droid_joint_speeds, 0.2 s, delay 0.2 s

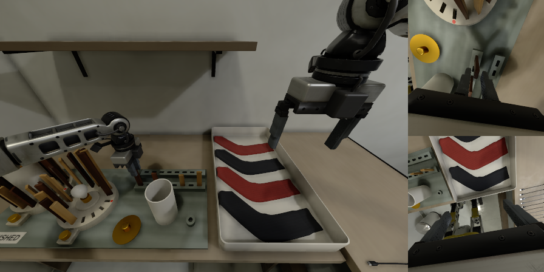R joints 129 51 -101 115 -60 98 -117, 353 -197 375, 0 0 -100, 0 -100 0, 110. L joints 78 52 -86 92 -98 85 -49, 478 275 132, 0 0 -100, 100 1 0, 22. Torso joints 437. Base. Camera 128 2 547, 82 2 -58, 2 -100 0

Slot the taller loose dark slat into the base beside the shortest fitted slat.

[0.00, 0.00, 0.00, 0.00, 0.00, 0.00, 0.00, 0.00, 0.01, 0.00, 0.00, 0.00, 0.01, 0.01, 0.00, 1.00, 0.000, 0.000, 0.000, 0.00]
